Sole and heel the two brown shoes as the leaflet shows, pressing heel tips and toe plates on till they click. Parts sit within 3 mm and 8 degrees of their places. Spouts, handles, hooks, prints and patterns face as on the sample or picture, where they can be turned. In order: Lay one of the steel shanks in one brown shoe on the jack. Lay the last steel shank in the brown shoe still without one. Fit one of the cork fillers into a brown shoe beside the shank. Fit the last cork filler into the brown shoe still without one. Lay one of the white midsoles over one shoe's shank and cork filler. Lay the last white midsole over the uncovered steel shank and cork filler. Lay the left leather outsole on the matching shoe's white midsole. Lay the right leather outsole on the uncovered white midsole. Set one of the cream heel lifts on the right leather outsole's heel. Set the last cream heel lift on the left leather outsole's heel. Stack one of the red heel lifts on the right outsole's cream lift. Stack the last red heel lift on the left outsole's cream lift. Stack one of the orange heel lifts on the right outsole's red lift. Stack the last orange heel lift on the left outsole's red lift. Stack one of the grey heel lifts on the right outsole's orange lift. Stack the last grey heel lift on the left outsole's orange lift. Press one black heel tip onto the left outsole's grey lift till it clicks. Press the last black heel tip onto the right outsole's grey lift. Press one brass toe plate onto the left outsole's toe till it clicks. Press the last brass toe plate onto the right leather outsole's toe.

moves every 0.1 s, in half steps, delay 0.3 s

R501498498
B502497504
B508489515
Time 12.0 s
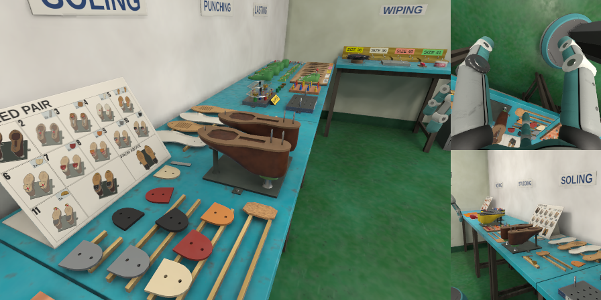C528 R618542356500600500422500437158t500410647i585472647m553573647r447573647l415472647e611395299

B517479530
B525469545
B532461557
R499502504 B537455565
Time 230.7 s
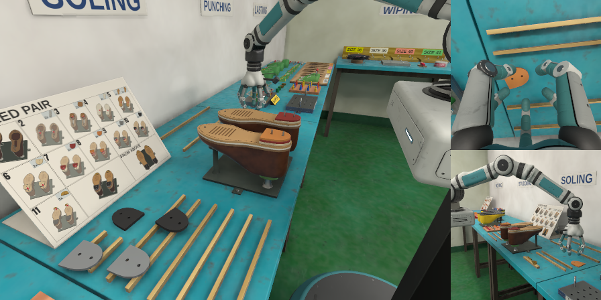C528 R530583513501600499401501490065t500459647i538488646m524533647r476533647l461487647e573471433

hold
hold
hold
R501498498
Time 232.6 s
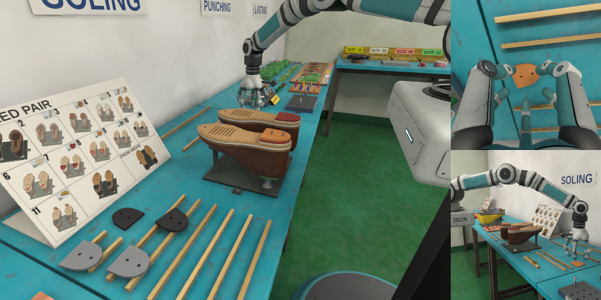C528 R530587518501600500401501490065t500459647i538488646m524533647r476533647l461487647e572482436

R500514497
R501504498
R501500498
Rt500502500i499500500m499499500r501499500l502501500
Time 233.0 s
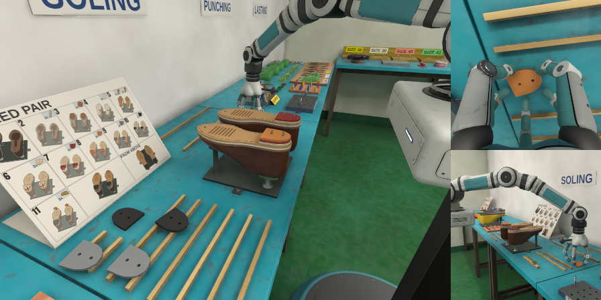C528 R530595518500600500400500491065t500459647i538488646m524533647r476533647l461487647e572486437

Rt500506500i495501500m497496500r503496500l505502500
hold
Rt500506500i496502500m497496500r503496500l505502500
Rt500501500i495502500m497496500r503496500l501500500
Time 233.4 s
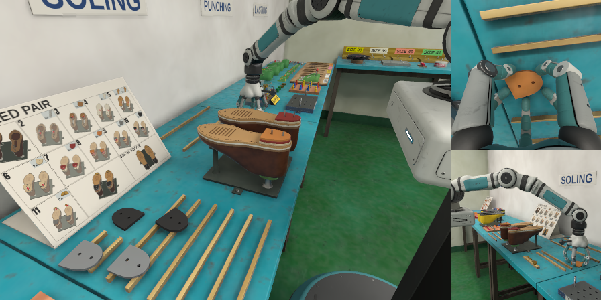C528 R530596518500600500400500491065t500460647i538488646m523533647r476533647l462487647e572487437

Rt500502499i498501499m499498499r501498499l502500499
Rt500505498i494502498m497495498r504495498l507502498
Rt500506498
Rl507502498
Ri495501499m497496499r503496498
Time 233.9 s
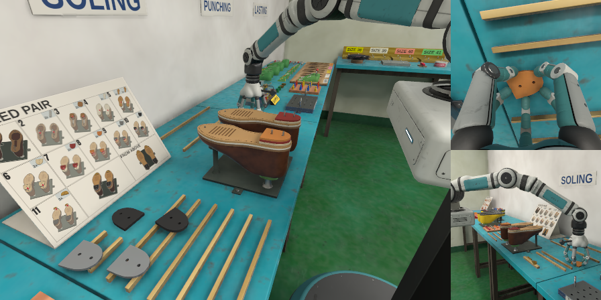C528 R530596518500600500400500491055t500464647i534489647m521529647r479529647l465489647e572487437

R502500497
R502498497
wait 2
R501496498
R501494498
R501492498
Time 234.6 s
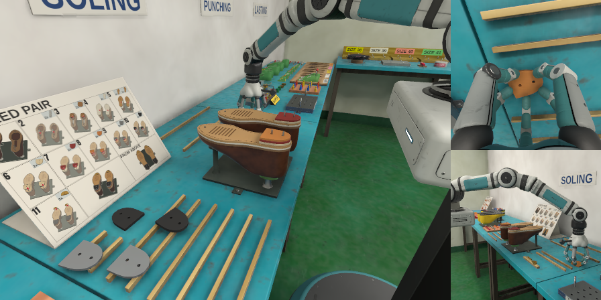C528 R530595518500600500400500491049t500469646i532489646m519527646r481528646l468490646e572486437

R501490498
R501486498i496502498
R501484498
R500486497
R501492496
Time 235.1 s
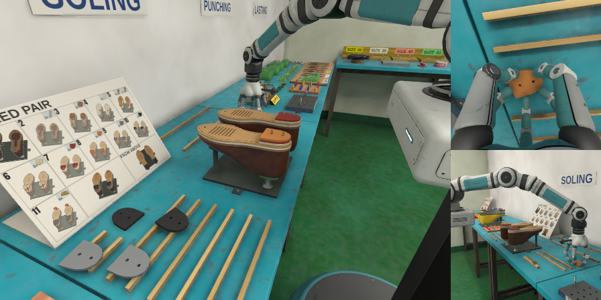C528 R530594518500600500400500491049t500468646i532489646m519526646r481527646l468489646e572486437

Rl505502498
R501496498
hold
hold
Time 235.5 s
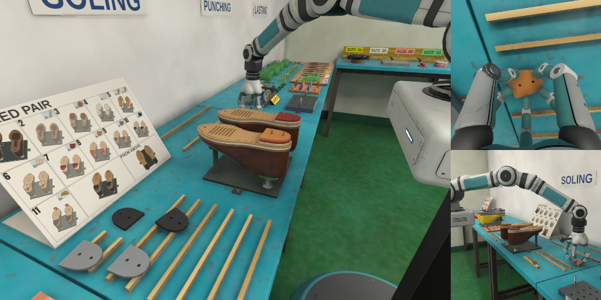C528 R530592518500600500400500491049t500468646i532490646m519526646r481527646l467489646e572484437

R503496492500496500500
R504490483500494500500
R505480469500490500500
R506470453500482500500
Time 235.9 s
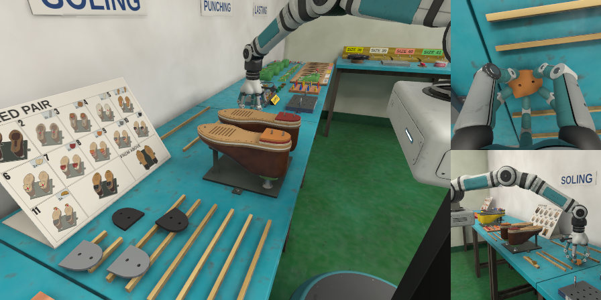C528 R530592518500600500400500490049t500468646i532490646m519526646r481527646l467489646e572484437

R511460432500474500500
R516452416500468500500
R517446404500464500500
R517442397500460500500
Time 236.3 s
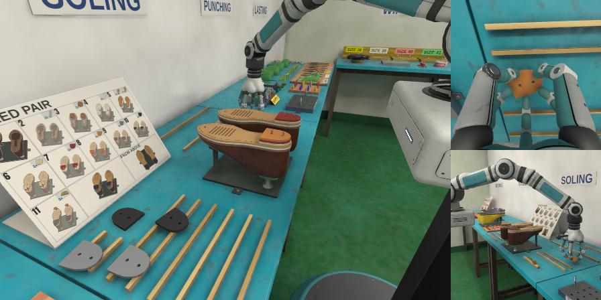C528 R531588511500600500402500480049t500468646i532490646m519526646r481527646l467489646e573475434

R517442392500458500500
R517442392498460499500
R519442393498460499500
R519442393498458499500
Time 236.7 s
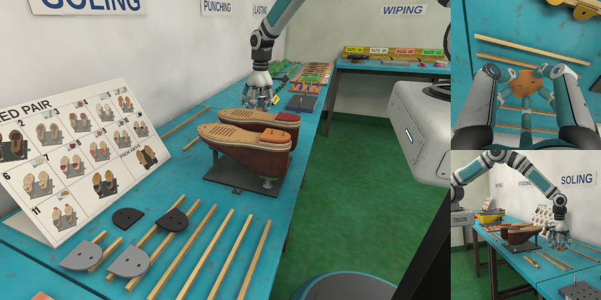C528 R534577490499600501411500454049t500468646i532489646m519526646r481527646l467489646e575453423

R519442393498458499500
R518442395498460499500
R518442395498460499500
R519444393498458499500
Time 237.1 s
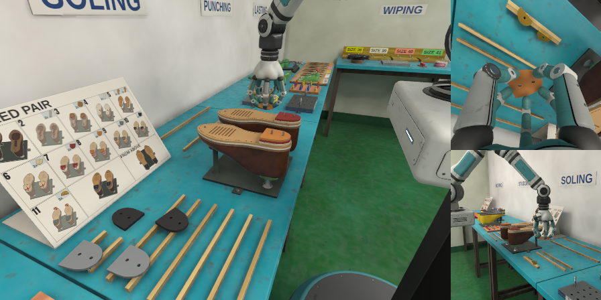C528 R538565467499600501430500429049t500468646i532489646m519526646r481527646l467489646e580435407

R519450393498458499500
R518458398497460500500
R517472404497462500500
R515484413498466499500
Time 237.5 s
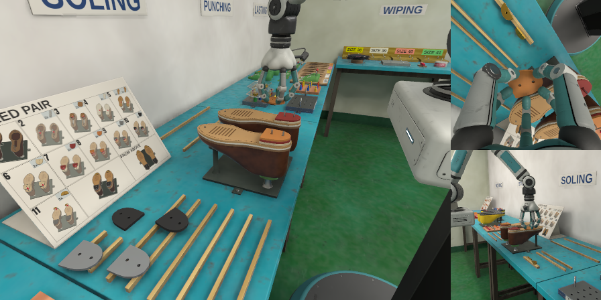C528 R541554448500600501451501413049t500468646i532490646m519526646r481527646l467489646e589423389

R514496429498472499500
R510504448500480500500
R506506467499486502500
R504504481497492500500
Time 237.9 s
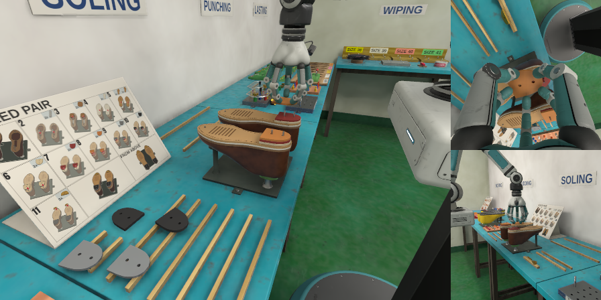C528 R545548425500600501480501402049t500468646i532490646m519526646r481527646l467489646e598417373

hold
R501502498
hold
hold
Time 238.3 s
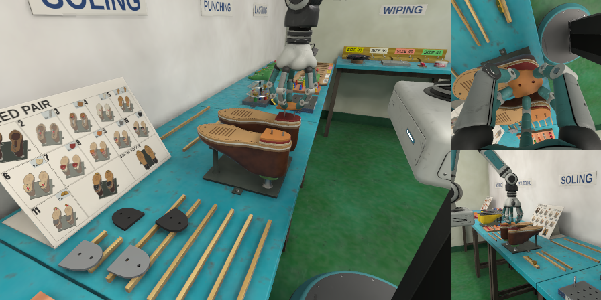C528 R546549418500600500489500401049t500468646i532490646m519526646r481527646l467489646e601416369

hold
R502498501
hold
R502500504
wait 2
R502498501
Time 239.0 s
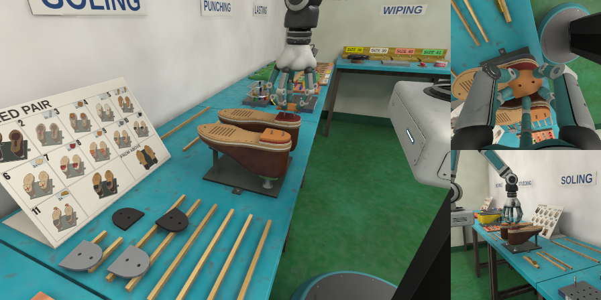C528 R546549418500600500489500401049t500468646i532490646m519526646r481527646l467489646e601416370

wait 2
R502502501
R502506501502500501500
R500510500
R501512498
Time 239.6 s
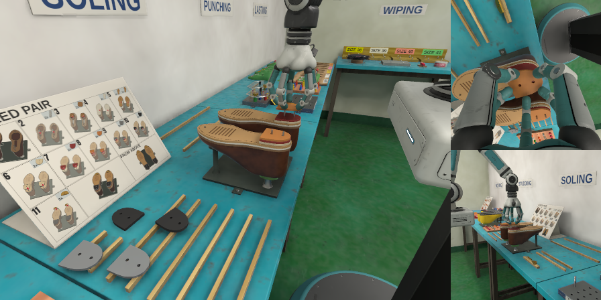C528 R546550419500600500489500401049t500468646i532490646m519526646r481527646l467489646e601416370

R503514500
R502516501
R502518501
R502516501
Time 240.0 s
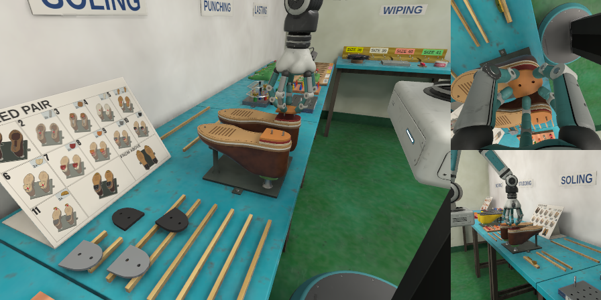C528 R546552418499600500489500401049t500468646i532489646m519526646r481527646l467489646e600416371

R503512500
hold
hold
hold
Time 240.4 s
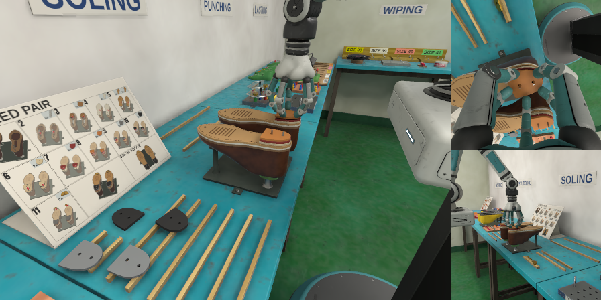C528 R546556419499600500489500401049t500468646i532489646m519526646r481527646l467489646e597417373

R502500501i497501499m499498499r501497499l505501498
Rt500497500i501500500m501501500r498500500l501500499
Rt500493501i505499501m504505501r496504501l496499500
Rt500492501i506498501m505506501r495505501l495498501
Ri506498501m505506501
Rm502503500
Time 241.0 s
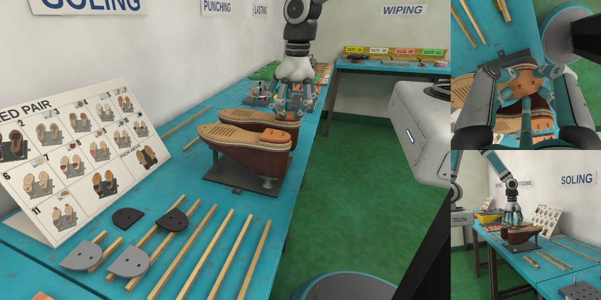C528 R546556419499600500489500401049t500468646i532490646m519526646r481527646l467489646e597417374

hold
Rl499500500
hold
hold
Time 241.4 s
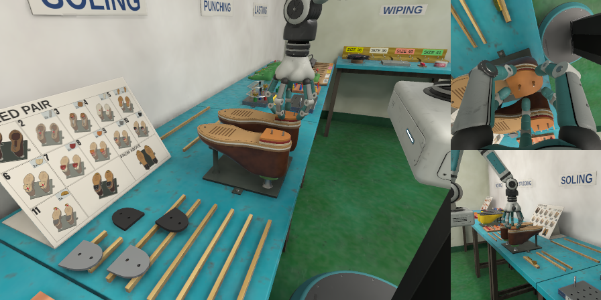C528 R546556419499600500489500401063t500461647i537488647m523532647r477532646l463488647e597417374

R498490499
R496480495
R482470485501498498500
R465464470
R442470454500498500500
R422484440
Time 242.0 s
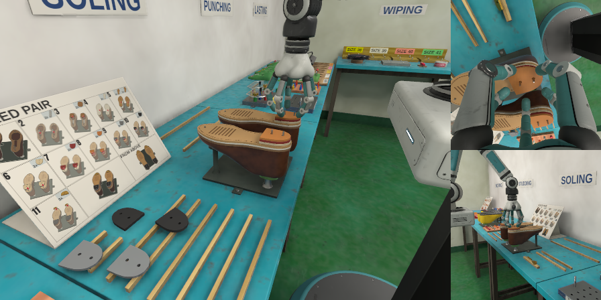C528 R545554418499600500489500401064t500460647i538488647m523532647r477532646l462487647e598417372

R412498430497498500500
R407506427497496500500
R406512426
R406516426499498502500
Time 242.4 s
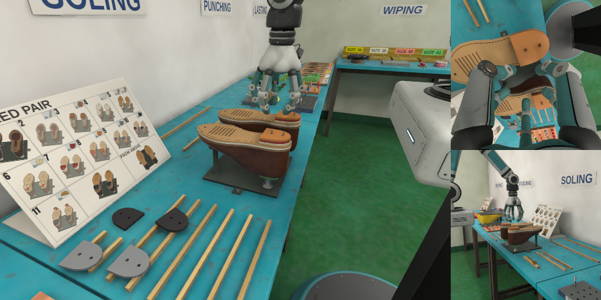C528 R531549407500600501490501400064t500460647i538488647m523532647r477532646l462487647e597416369

R406518426499498502500
R407520427499496502500
R407524427
R409526428499498502500
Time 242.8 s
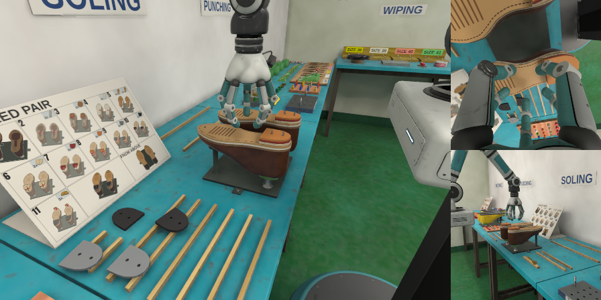C528 R511552391500600501492501400064t500460647i538488647m523532647r477532646l462487647e585419369

R410530429499498502500
R410534429499496502500
R410536429
R412538430499498502500
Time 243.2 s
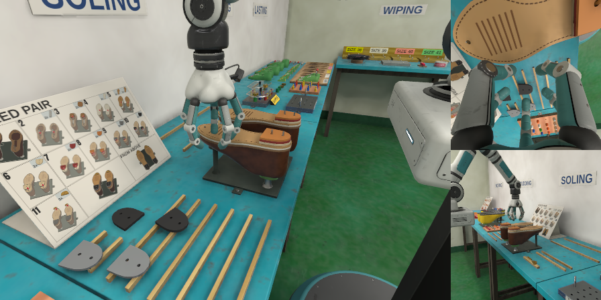C528 R491557375501600501494501400064t500460647i538488647m523532647r477532646l462487647e569426366

R412540430499498502500
R412540430499498502500
R412540430499498502500
R413540433499496502500
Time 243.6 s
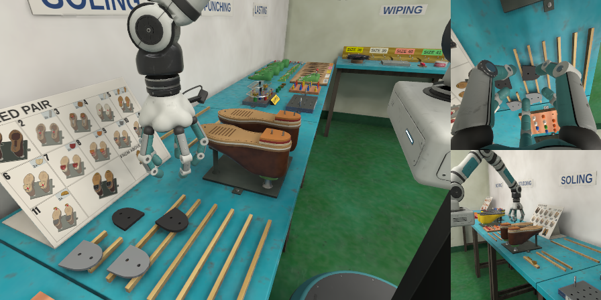C528 R471565360501600501496501400064t500460647i538488647m523532647r477532646l462487647e553437360

R413540433
R414540432499498502500
R422536437499498502500
R432530447
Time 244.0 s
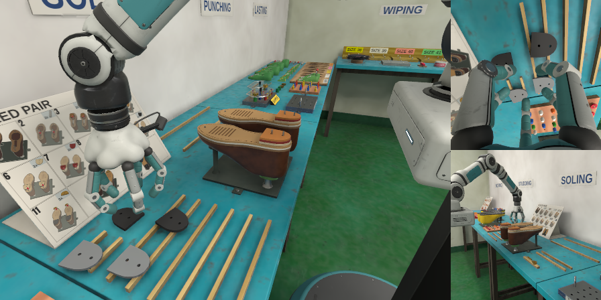C528 R452574345501600501499501400064t500460647i538488647m523532647r477532646l462487647e539454354

R454518465
R475510480
R490502493
hold
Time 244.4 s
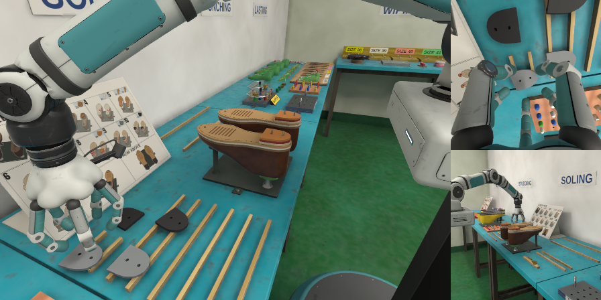C528 R435582332501600501500501400064t500460647i538488647m523532647r477532646l462487647e528476347

hold
hold
hold
R504504501
R504514501
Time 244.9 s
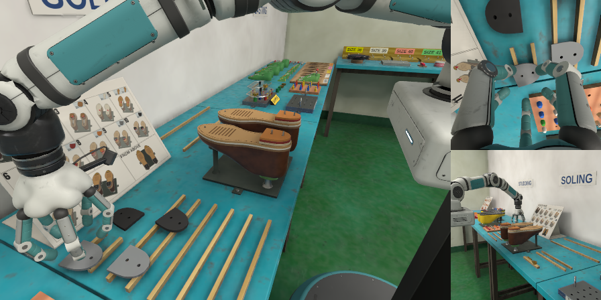C528 R433583330501600500500500400064t500460647i538488647m523532647r477532646l462487647e527483346

R504528501499498502500
R502536501
R503534502
R503524500
R504514501
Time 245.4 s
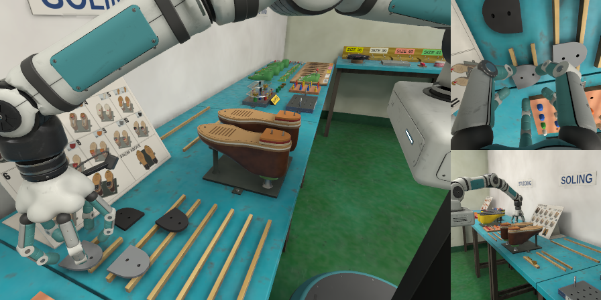C528 R433586330500600500500500400064t500460647i538488647m523532647r477532646l462487647e526485346

R504506501
hold
hold
Rt500502500i498501500m499499500r501499500l502501500
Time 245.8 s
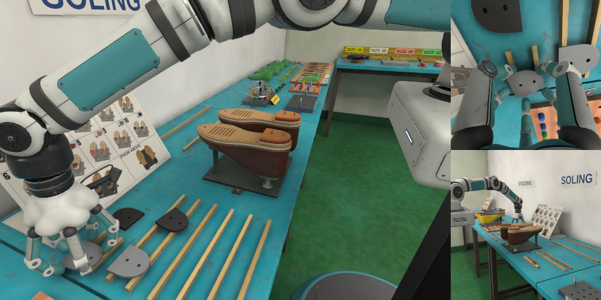C528 R433592330500600500500500400064t500460647i538488647m523532647r477532646l462487647e526489345

Rt500505500i495502500m497496500r503496500l506502500
R502498501t500505500
Rt500505500i495501500m497496500r503496500l506502500
Rt500501500i499500500m500499500r503496500l501500500
Rt500503499i496501498m498497499r501498499l504501498
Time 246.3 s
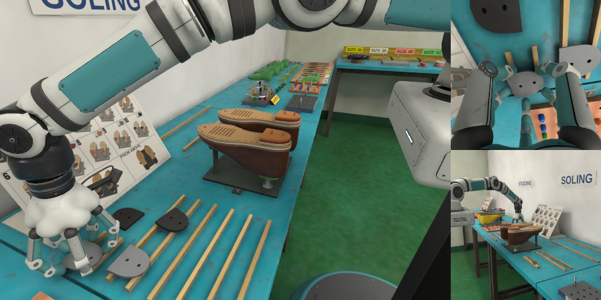C528 R433593330500600500500500400061t500462647i537488647m523531647r477531646l464488647e526489346

Rt500505498i492502497m496494498r503495498l508503497
hold
Rl507502498
Ri495502499m496495498
R504500501i495502499r502496499
hold
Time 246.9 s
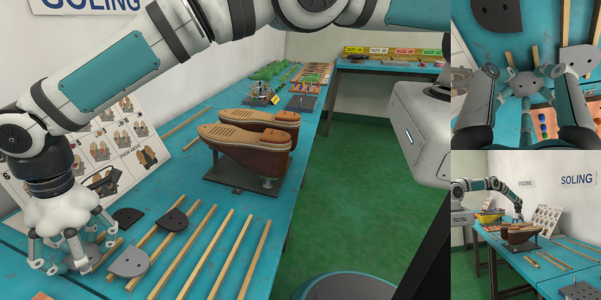C528 R433593330500600500500500400053t500466646i533489646m521529647r480528646l468490647e526489346

R503498502
hold
hold
R503496502
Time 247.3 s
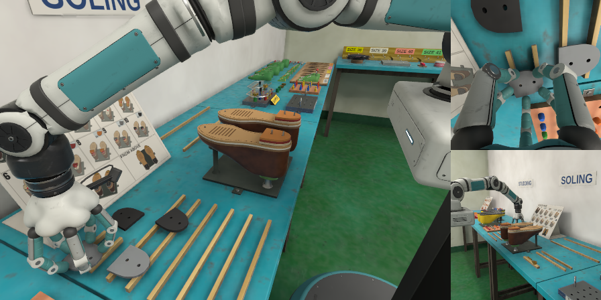C528 R433592330500600500501500400049t500469645i532489646m519527646r481527646l469490646e526489345

R503494502
R503490500l505502498
R503486500
R503484500
R503484502
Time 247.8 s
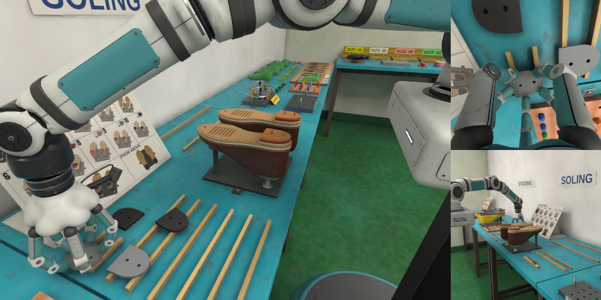C528 R433592330500600500500500400049t500469645i531489646m519527646r481527646l469489646e526488346

hold
hold
hold
R508494503
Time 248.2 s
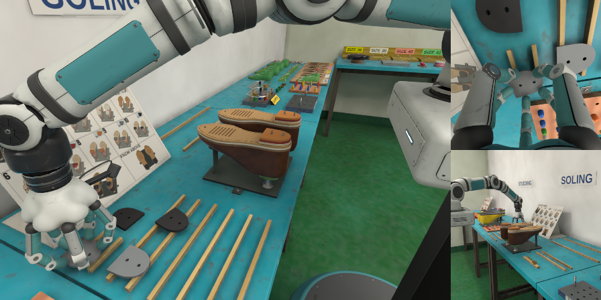C528 R433590330500600500500500400049t500469645i531489646m519527646r481527646l469490646e526486346

R515490506
R527482514
R540476523502502501500
R557468533
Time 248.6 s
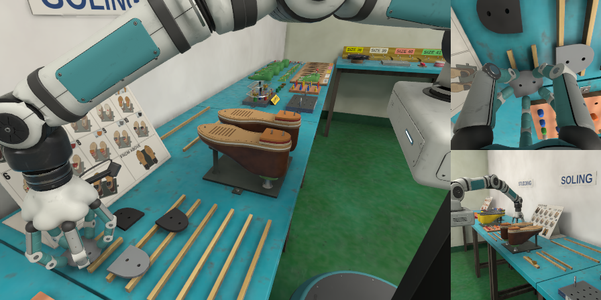C528 R434589330500600500500500400049t500469645i531489646m519527646r481527646l469490646e526485346

R574462540500502500500
R586456548
R591452552498502499500
R595450553
